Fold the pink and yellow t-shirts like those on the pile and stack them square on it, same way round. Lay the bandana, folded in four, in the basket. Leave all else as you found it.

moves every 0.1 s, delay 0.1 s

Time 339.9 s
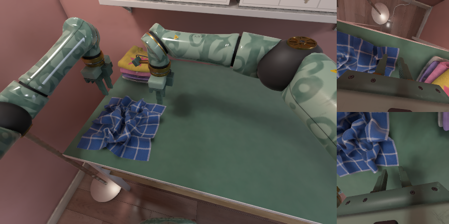C551 R496601344500600500521500598029e557537307 L441600356500600500521500598031e411565294 E500552

R499522501 L500522501
R499521501 L500522501
R499517501 L500518501
R499512500 L500512501
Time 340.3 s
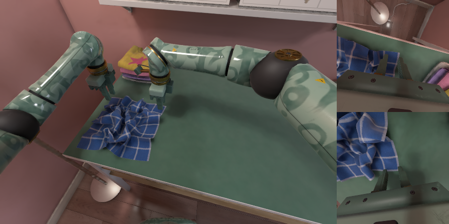C551 R496610345500600500521500598029e556543306 L441610357500600499521501598028e413570292 E500552

L500506500
R500501499
L500499499
hold
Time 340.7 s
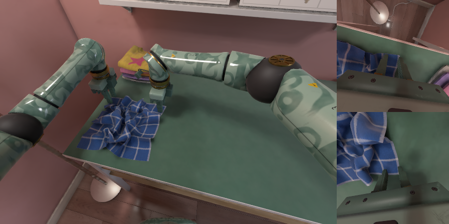C551 R496613345500600500521500598029e555544306 L441612357500600500521500598028e413571292 E500552

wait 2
R500502500 L500501500
R500505500 L500505500
R500506499 L500507499
R500504499 L500505499
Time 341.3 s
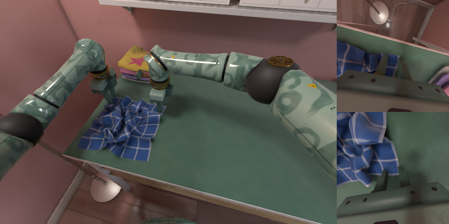C551 R495614345500600500521500598029e555545306 L441613358500600500521500598028e413572292 E500552

hold
hold
R500503500 L500503499
hold
hold
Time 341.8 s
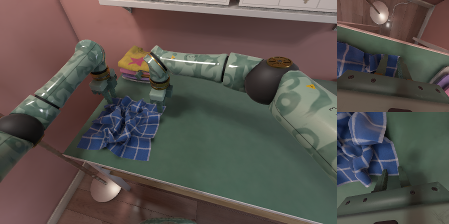C551 R495614345500600500521500598029e555545306 L441613358500600500521500598027e413572292 E500552

hold
hold
R500502499 L500502499
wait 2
R500502500500500500494 L500502499500500500496
hold
R500502500501500500490 L500503500
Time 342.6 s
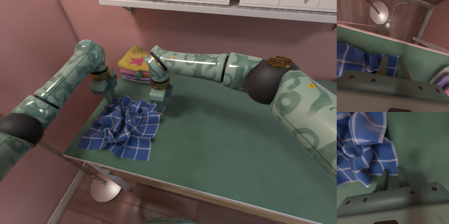C551 R495614345500600500521500598023e555545306 L441613358500600500521500598023e413572292 E500552

R501503500
R501503500500500500505 L500503500500500500496
L500502500
hold
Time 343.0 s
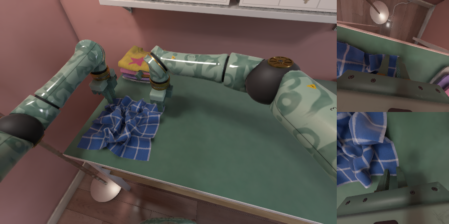C551 R495614345500600500521500598020e555545306 L441614358500600500521500598020e413572292 E500552

hold
R500502500500500500496 L500503500501501500496
hold
L500502500500500500500
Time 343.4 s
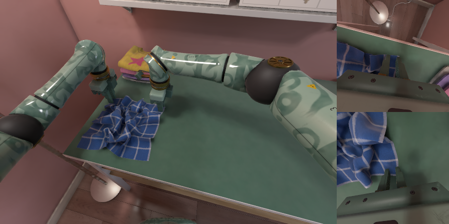C551 R495614345500600500521500598016e555545307 L441613358500600500522500598016e413572292 E500552

R501503500
R501503500500500500496 L500503500500500500496
hold
hold
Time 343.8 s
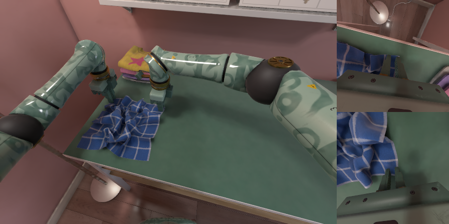C551 R495614345499600500521500598013e555545307 L441614358500600500522500598013e413572292 E500552

hold
R500503500500500500494 L500502500500500500494
R500503500500500500494 L500502500500500500494
L500503501500500500495
R500502500500500500495
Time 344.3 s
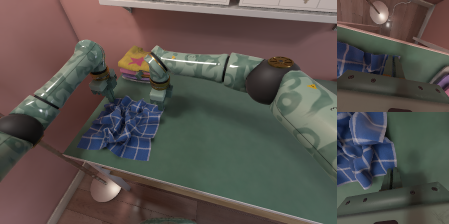C551 R495614345499600500521500598004e555545306 L441614358500600500522500598000e413572292 E500552

hold
R500503500 L500502500
hold
L500503500
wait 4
L500500500500500500510
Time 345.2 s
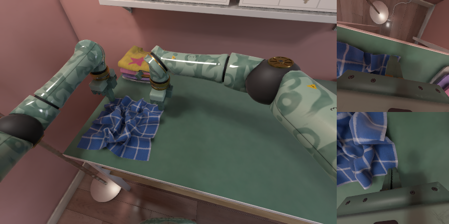C551 R495614345499600500522500598001e555545306 L441614358500600500522500598000e413572292 E500552

L500499500500500501518
L500496499
L500494497501499500522
L500496494
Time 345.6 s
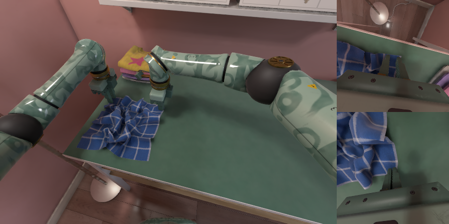C551 R495614345499600500522500598001e555545306 L441612357500600501521500598040e412571292 E500552

L500500493500500500500
L500503496
L500504499
hold
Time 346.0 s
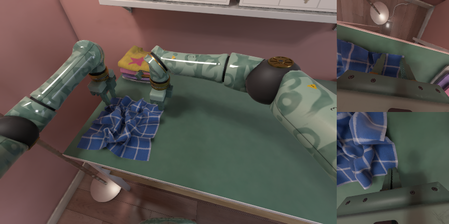C551 R495614345499600500522500598001e555545306 L441613355500600501521499598040e411572290 E500552

hold
hold
L500502500
L500505500
L500506500
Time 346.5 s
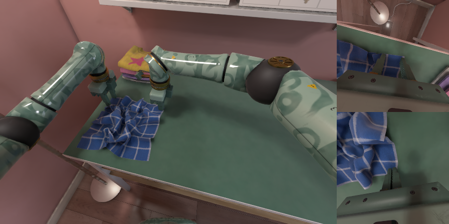C551 R495614345499600500522500598001e555545306 L441613355500600501521500598040e411573291 E500552

L500507500
L500506500
L500504500
hold
L500503500
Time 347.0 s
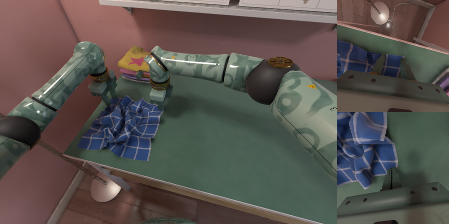C551 R495614345499600500522500598001e555545306 L441613355500600500521500598040e411572291 E500552

hold
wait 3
L500503500500500500495
hold
hold
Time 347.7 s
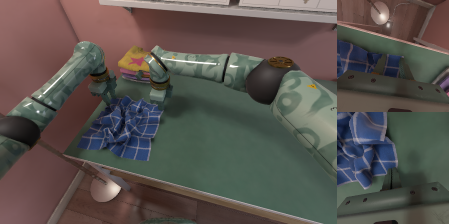C551 R495614345499600500522500598001e555545306 L441613355500600500521500598036e411572291 E500552

hold
L500504500501500500497
hold
L500503500500500500500
hold
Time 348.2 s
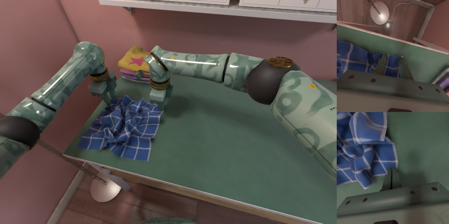C551 R495614345499600500522500598001e555545307 L441614355500600500521500598033e411572291 E500552

L500503500500500500496
hold
hold
hold
L500504500501500500496
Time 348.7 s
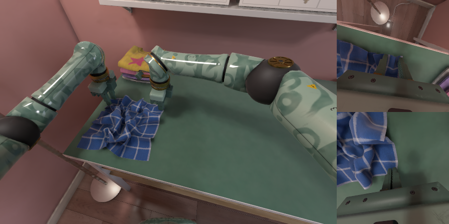C551 R495614345499600500522500598001e555545306 L441613355500600500521500598029e411572291 E500552

hold
L500503500500500500500
hold
L500503500500500500497
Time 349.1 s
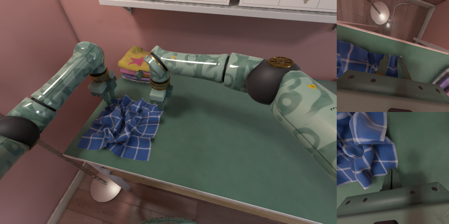C551 R495614345499600500522500598001e555545306 L441613355500600500521500598026e411572291 E500552

hold
L500504501
hold
L500503500500500500496
hold
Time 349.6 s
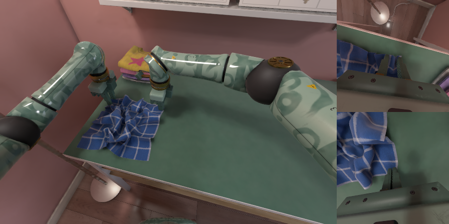C551 R495614345499600500522500598001e555545307 L441614355500600500521500598020e411572291 E500552

hold
L500504500
L500504500501500500496
L500503500
L500503500500500500500
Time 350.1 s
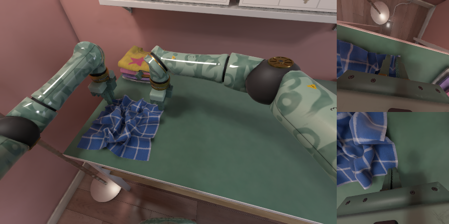C551 R495614345499600500522500598001e555545307 L441614355500600501521500598016e411573291 E500552

hold
L500504500500500500496
hold
hold
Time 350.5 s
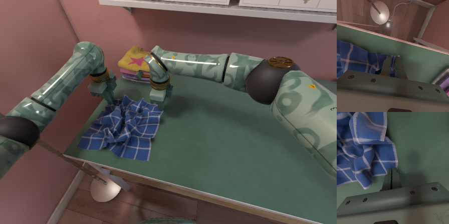C551 R495614345499600500522500598001e555545307 L441614355500600500521500598013e411572291 E500552

hold
L500503501500500500494
L500503501500500500494
L500504500
hold
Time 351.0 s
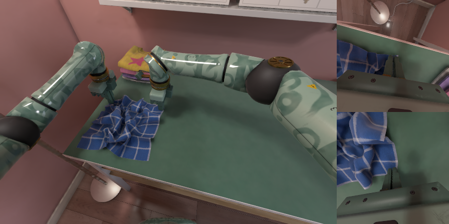C551 R495614345499600500522500598001e555545306 L441613355500600500521500598004e411572291 E500552

hold
hold
hold
L500503499
hold
L500504500
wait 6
L500503499
hold
L500504500
hold
hold
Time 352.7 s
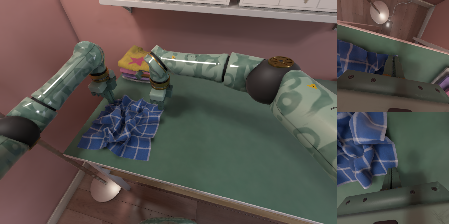C551 R495614345499600500522500598001e555545306 L441613355500600500521500598004e411572291 E500552

hold
hold
hold
L500503499
hold
hold
L500504500
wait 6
L500503499
hold
L500504500
hold
hold
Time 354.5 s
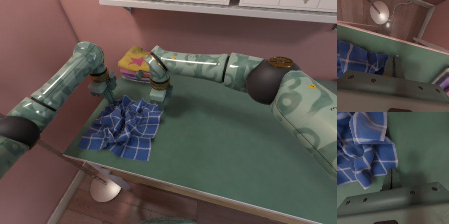C551 R495614345499600500522500598001e555545306 L441613355500600500521500598004e411572291 E500552

hold
hold
L500503499
hold
hold
L500504500
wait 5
L500503499
hold
hold
L500504500
hold
hold
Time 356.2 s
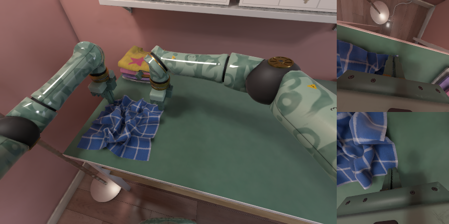C551 R495614345499600500522500598001e555545307 L441614355500600500521500598004e411572291 E500552

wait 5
R502496500502500499500 L500497499501500500500
R504488499503500499500 L501489499503501500500
R506477497505500499500 L501477498505501499495
R509470495506500498500 L501470496506500498500
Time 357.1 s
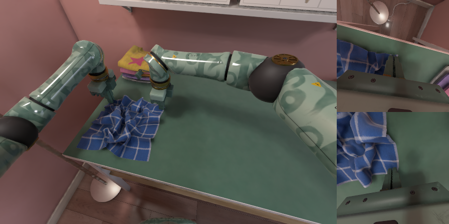C551 R497610344500600503521497598001e559541306 L441610355500600503522497598003e409571289 E500552

R511468494507500498500 L502468496507500498500
R513470495507500498500 L504470496508500498500
R515470495507500498500 L504471495508500498500
R515469494507500498500 L504472494507500499500
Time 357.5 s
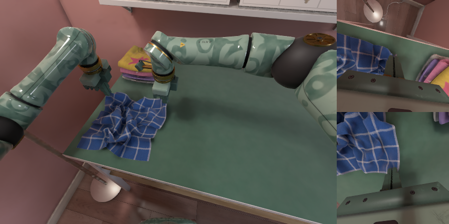C551 R502597343503599514521486597001e567531307 L442597353503599514521485597002e402567288 E500552

R514469493507500498500 L505472494506500499500
R515470494507500498500 L505472495507500498500e494492499
R515470495508500498500 L506472495508500498500e494494499
R514469496508500498500 L505472495508500498500e493492499
